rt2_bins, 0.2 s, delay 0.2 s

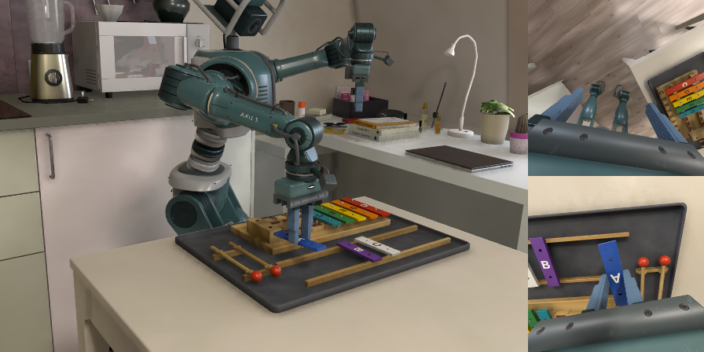R 299 -642 929, 0 0 -100, -62 -79 0, 26. L 416 2 1113, 0 0 -100, 0 -100 0, 110. Base. Camera 369 -1697 1334, -13 96 -26, 99 14 2

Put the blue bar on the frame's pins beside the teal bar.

0 128 143 128 129 128 182 213 128 128 128 128 128 128 0 128 128 128
